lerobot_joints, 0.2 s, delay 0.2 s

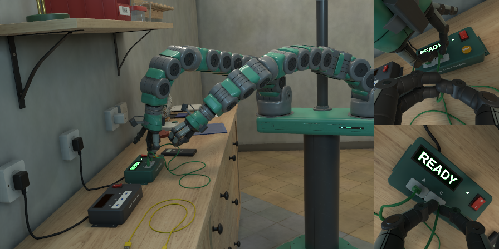R joints 14 25 1 1 -9 32 107, 816 -480 877, 5 -17 -98, -57 -82 12, 45, tips 0 -6 142, 12 103 128, -12 9 147. L joints -54 24 15 7 33 13 -3, 788 -401 907, 39 -68 -62, -88 -8 -47, 0, tips 0 7 130, 12 -3 130, -12 -2 132. Camera 1986 240 1279, -88 -42 -22, -42 91 -8
{"right_j1.pos": 14.2, "right_j2.pos": 25.2, "right_j3.pos": 0.8, "right_j4.pos": 1.1, "right_j5.pos": -9.2, "right_j6.pos": 31.5, "right_j7.pos": 107.3, "right_grip.pos": 36, "right_thumb_x.pos": 0.0, "right_thumb_y.pos": -6.0, "right_thumb_z.pos": 142.2, "right_index_x.pos": 11.5, "right_index_y.pos": 103.5, "right_index_z.pos": 128.4, "right_middle_x.pos": -11.5, "right_middle_y.pos": 8.9, "right_middle_z.pos": 146.7, "left_j1.pos": -54.2, "left_j2.pos": 23.9, "left_j3.pos": 15.0, "left_j4.pos": 7.0, "left_j5.pos": 32.8, "left_j6.pos": 13.2, "left_j7.pos": -3.1, "left_grip.pos": 0, "left_thumb_x.pos": 0.0, "left_thumb_y.pos": 7.3, "left_thumb_z.pos": 130.0, "left_index_x.pos": 11.5, "left_index_y.pos": -3.1, "left_index_z.pos": 129.7, "left_middle_x.pos": -11.5, "left_middle_y.pos": -2.2, "left_middle_z.pos": 131.7}

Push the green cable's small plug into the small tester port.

{"right_j1.pos": 14.2, "right_j2.pos": 25.2, "right_j3.pos": 0.8, "right_j4.pos": 1.3, "right_j5.pos": -9.2, "right_j6.pos": 31.3, "right_j7.pos": 107.4, "right_grip.pos": 24, "right_thumb_x.pos": 0.0, "right_thumb_y.pos": -2.8, "right_thumb_z.pos": 143.9, "right_index_x.pos": 11.5, "right_index_y.pos": 103.4, "right_index_z.pos": 128.4, "right_middle_x.pos": -11.5, "right_middle_y.pos": 3.0, "right_middle_z.pos": 145.7, "left_j1.pos": -54.2, "left_j2.pos": 23.9, "left_j3.pos": 15.0, "left_j4.pos": 6.9, "left_j5.pos": 32.8, "left_j6.pos": 13.2, "left_j7.pos": -3.1, "left_grip.pos": 0, "left_thumb_x.pos": 0.0, "left_thumb_y.pos": 4.6, "left_thumb_z.pos": 128.1, "left_index_x.pos": 11.5, "left_index_y.pos": -2.4, "left_index_z.pos": 129.3, "left_middle_x.pos": -11.5, "left_middle_y.pos": 1.6, "left_middle_z.pos": 129.5}
